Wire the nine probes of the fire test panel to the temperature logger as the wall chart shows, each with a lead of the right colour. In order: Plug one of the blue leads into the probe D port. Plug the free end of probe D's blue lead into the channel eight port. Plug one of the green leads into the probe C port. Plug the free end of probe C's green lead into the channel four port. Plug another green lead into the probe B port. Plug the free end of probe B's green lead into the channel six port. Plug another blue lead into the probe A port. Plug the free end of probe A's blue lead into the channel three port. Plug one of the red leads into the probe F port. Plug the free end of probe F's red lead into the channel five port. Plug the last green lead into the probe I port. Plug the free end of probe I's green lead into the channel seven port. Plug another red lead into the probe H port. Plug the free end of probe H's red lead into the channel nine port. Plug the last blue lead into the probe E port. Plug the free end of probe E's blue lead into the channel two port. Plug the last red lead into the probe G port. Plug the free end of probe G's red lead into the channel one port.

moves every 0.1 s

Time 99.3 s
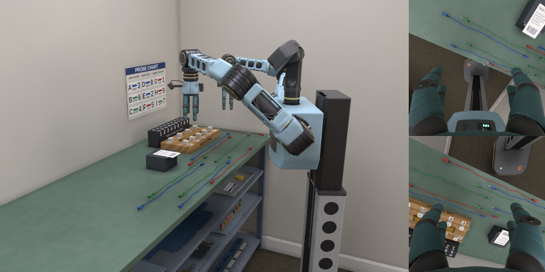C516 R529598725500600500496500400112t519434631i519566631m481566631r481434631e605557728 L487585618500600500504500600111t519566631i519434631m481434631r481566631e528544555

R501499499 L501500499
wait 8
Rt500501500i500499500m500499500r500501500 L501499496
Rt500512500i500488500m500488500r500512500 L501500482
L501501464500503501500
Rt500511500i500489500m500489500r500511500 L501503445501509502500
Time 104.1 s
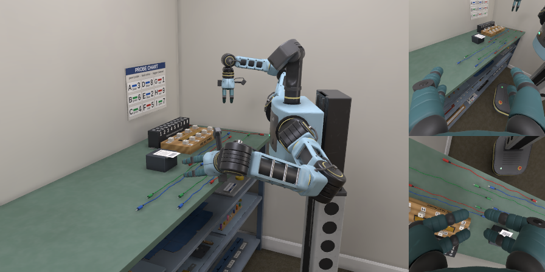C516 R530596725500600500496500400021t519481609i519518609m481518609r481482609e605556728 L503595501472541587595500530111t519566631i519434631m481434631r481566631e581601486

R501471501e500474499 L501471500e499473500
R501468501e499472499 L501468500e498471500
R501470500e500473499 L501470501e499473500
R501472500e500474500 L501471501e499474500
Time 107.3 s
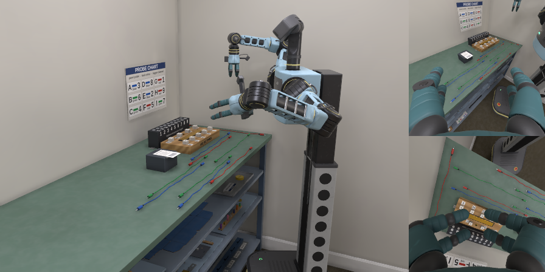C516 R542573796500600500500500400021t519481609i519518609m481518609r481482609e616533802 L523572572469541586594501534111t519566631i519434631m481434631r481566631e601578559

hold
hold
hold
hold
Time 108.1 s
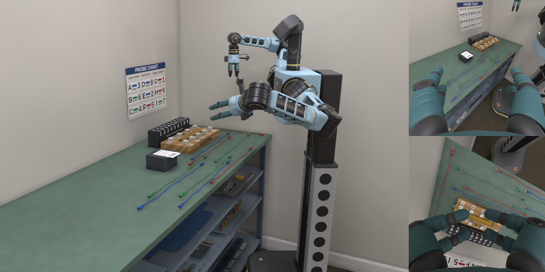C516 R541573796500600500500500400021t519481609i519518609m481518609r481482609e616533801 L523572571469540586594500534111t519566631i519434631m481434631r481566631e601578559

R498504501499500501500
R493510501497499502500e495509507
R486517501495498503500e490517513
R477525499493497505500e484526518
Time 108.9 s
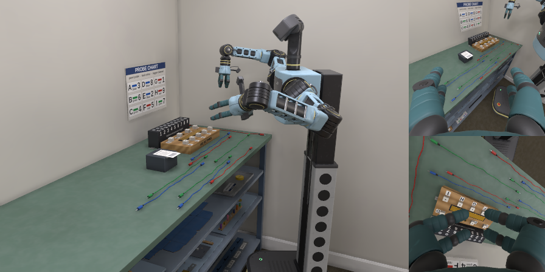C516 R525591791491598482507483402021t519481609i519518609m481518609r481482609e606548810 L523572571469541586594500534111t519566631i519434631m481434631r481566631e602578559

R442558455486490510500e451558513
R441560442487488510500e445563506
R441559434490485510500e440561496
R444559431495481509500e436560485
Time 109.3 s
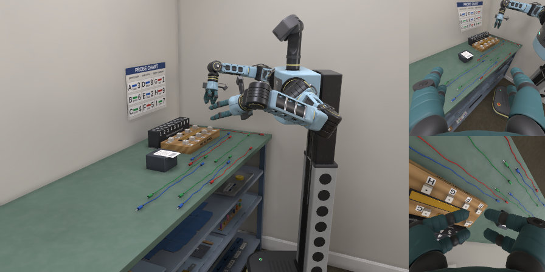C516 R505611772487593467524470407021t519481609i519518609m481518609r481482609e587569813 L523572571469541586594500534111t519566631i519434631m481434631r481566631e601578559

R448558434501477508500e435558474
R454560438507474507500e437557464
R461560442511472505500e441554455
R469558444514471504500e447550447
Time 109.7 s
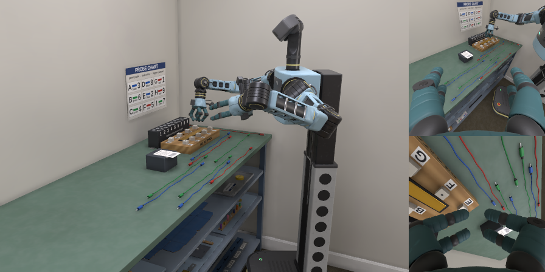C516 R489631751491595470552478418021t519481609i519518609m481518609r481482609e565588802 L523572571469541586594500534111t519566631i519434631m481434631r481566631e602578559

R476553443516471503500e453544442
R483548442516471502500e460538439
R489540441516473501500e467532438
R495532444515475501500e474526440
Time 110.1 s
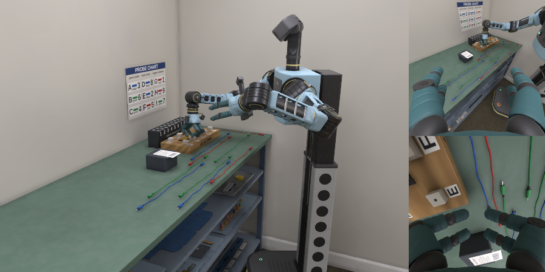C516 R483647732498599485577492437021t519481609i519518609m481518609r481482609e551602782 L523572571469541586594500534111t519566631i519434631m481434631r481566631e602578559

R499524448513478500500e480519445
R502518456511481500500e486514452
R503513464509485500500e490510460
R504508473507489501500e494507470
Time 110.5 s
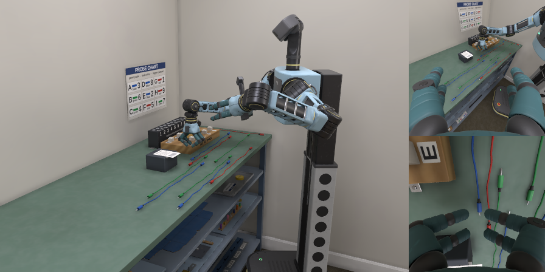C516 R483654717501600497589498454021t519481609i519518609m481518609r481482609e545608765 L523572571469541586594500534111t519566631i519434631m481434631r481566631e602578559

R503505483505493501500e496505480
R503502491
hold
hold
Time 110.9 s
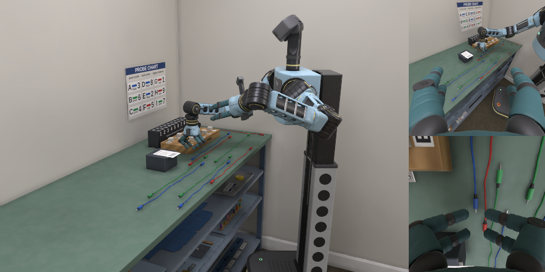C516 R484655714500600500591500458021t519481609i519518609m481518609r481482609e544609760 L523572571469540586594500534111t519566631i519434631m481434631r481566631e602578559

hold
R503503510t500505500i500495500m500495500r500505500
R506508518
R507517523499500500500t500505500i500495500m500495500r500505500
R508524521t500501499i500498499m500498499r500502499
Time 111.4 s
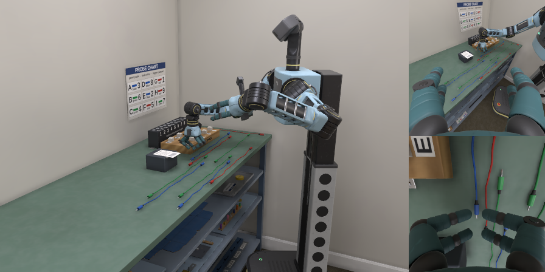C516 R485657718500600500591500458012t519486609i519514609m481514609r481486609e547610764 L523572571469540586594500534111t519566631i519434631m481434631r481566631e602578559

R505529515t500504497i500494496m500494496r500506496
R504529508t500502500i500497499m500497499r500503499
R502525503t500504499i500494497m500494497r500506497
R501520500t500498502i500502502m500502502r500498502
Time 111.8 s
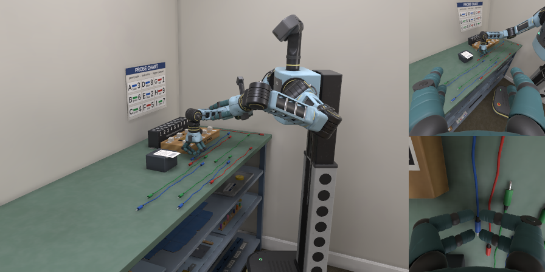C516 R486667722500600500591499458005t519489608i519510607m481510607r481490607e549612766 L523572571469540586594500534111t519566631i519434631m481434631r481566631e602578559

R501516500t500499501i500502502m500502502r500498502
R501513501
R501509501
R501504501
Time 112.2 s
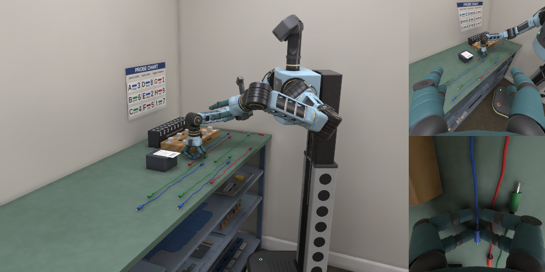C516 R486672721500600499591500458008t519488609i519512609m481512608r481488609e550613765 L523572571469540586594500534111t519566631i519434631m481434631r481566631e602578559

Rm500500501
hold
Rr500500501
Rt500500501
Ri500500501m500499501
hold
R501503501t500500501r500501501
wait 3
R501504501t500505500i500495500
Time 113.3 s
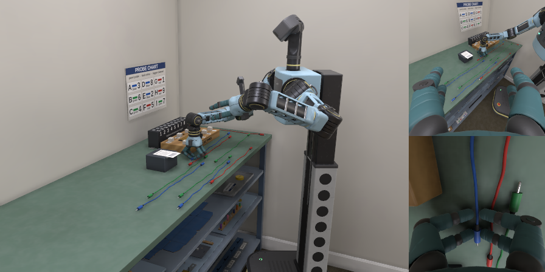C516 R486672721500600500591500458007t519488609i519512609m481512609r481488609e550613765 L523572571469540586594500534111t519566631i519434631m481434631r481566631e602578559

R501505501
Rt500505500i500495500
Rt500505500i500495500
Rt500505500i500495500
Rt500501500i500499500m500499500r500501500
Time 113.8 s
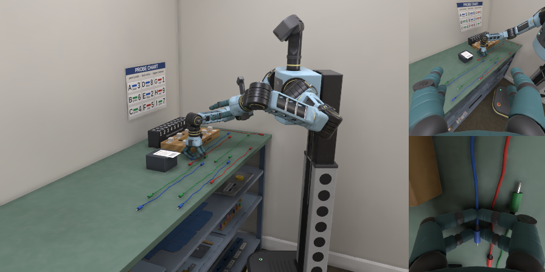C516 R486671721500600500591500458000t519494610i519508610m481512609r481488609e550613764 L523572571469540586594500534111t519566631i519434631m481434631r481566631e601578559

Rt500504496i500493495m500492495r500508495
R501503501t500508493i500487490m500486490r500514490
R501496501t500511491i500483486m500483486r500517486
R501488501
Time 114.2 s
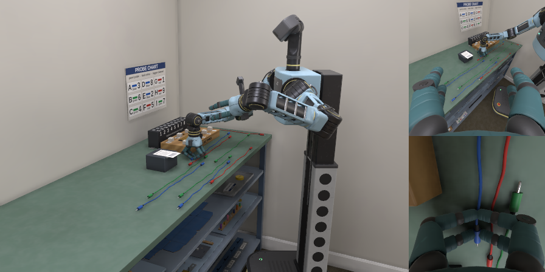C516 R486671721500600500591500458000t519495608i519507608m481510608r481490608e550613764 L523572571469540586594500534111t519566631i519434631m481434631r481566631e601578559

R503479501t500510492
R506470500499498500500m500484488
R511460501493493502500
R514453503486487505500e515498528
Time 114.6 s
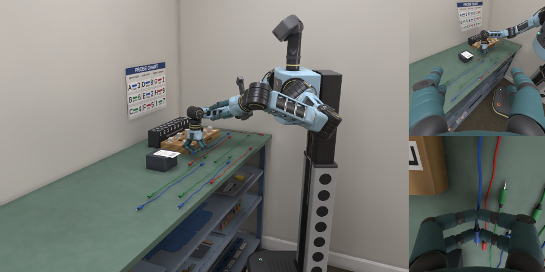C516 R488661721499600496593500462000t519495608i519506608m481510608r481490608e550612768 L523572571469540586594500534111t519566631i519434631m481434631r481566631e602578559

R510455511478481513500r500516487
R502462520472478520500
R490471534472479529500
R481476546476481536500
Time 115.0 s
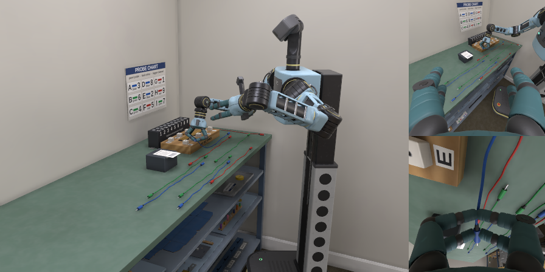C516 R488650726484594468598510481000t519495608i519506608m481510608r481490608e561612783 L523572571469540586594500533111t519566631i519434631m481434631r481566631e602578559

R476479557485485542500i500485487
R474479564493487545500e552490536
R477480567502489545500e547489529
R480481567509491544500
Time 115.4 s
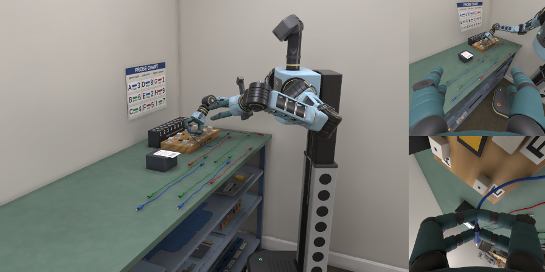C516 R478641747447569451581559496000t519495608i519506608m481510609r481490608e578609796 L523572571469540586594500534111t519566631i519434631m481434631r481566631e602578559

R484482564515492542500
R487482561520493540500
R491483558524495537500
R493484556527496534500
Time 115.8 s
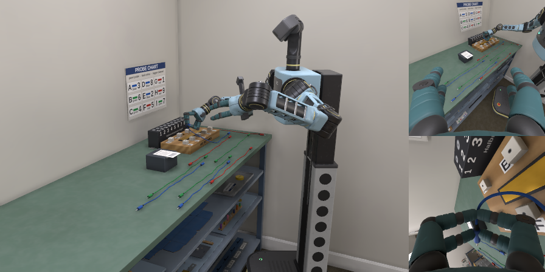C516 R473635767424550459547587518000t519495608i519506608m481510609r481490608e589604802 L523572571469540586594500534111t519566631i519434631m481434631r481566631e602578559

R496486554530498531500
R498487554532499529500
R500489553534501526500e518500500
R502491554536503523500e517504497
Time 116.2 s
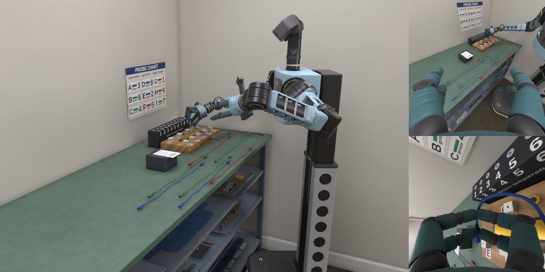C516 R471630785410534473517584551000t519495608i519506608m481510609r481490608e596602804 L523572571469540586594500534111t519566631i519434631m481434631r481566631e601578559

R504493556538505521500e515506496
R506495559540507519500m500484487e514509493
R509498563543510516500e514521485
R512502567545513513500e512530477
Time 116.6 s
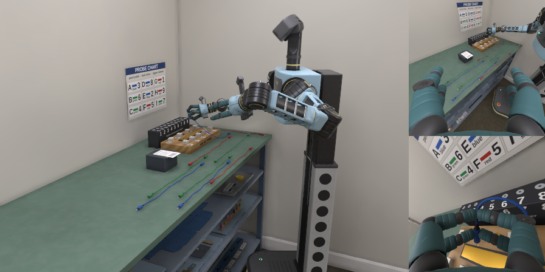C516 R473628805403522494506554584000t519495609i519506608m481510609r481490608e601605802 L523572571469540586594500534111t519566631i519434631m481434631r481566631e602578559

R516507569545516510500e510523482
R519512569543518507500e506500499
R519516560537517505500e503490507
R518518548530514503500e499493505
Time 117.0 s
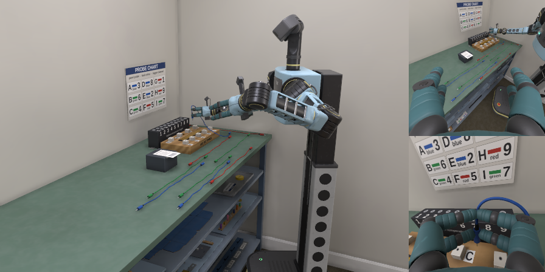C516 R478632827402510519520511597000t519495609i519506608m481510609r481490608e604607800 L523572571469540586594500534111t519566631i519434631m481434631r481566631e601578559

R513520531519509502500e496500500
R508519515509505501500e495504498
R504514505
hold
